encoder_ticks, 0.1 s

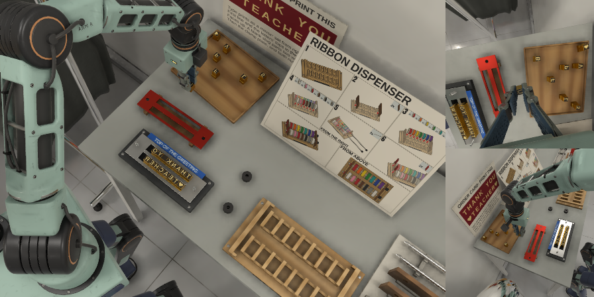R joints -53 42 -36 96 31 51 75, 498 245 94, 1 1 -100, 94 34 2, 14. Torso joints 363. Camera 172 -299 1129, 25 30 -92, 81 -59 3
1440,2530,1636,3138,2398,2631,2902,14,363

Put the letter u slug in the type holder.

1376,2456,1602,3280,2398,2572,2902,8,363
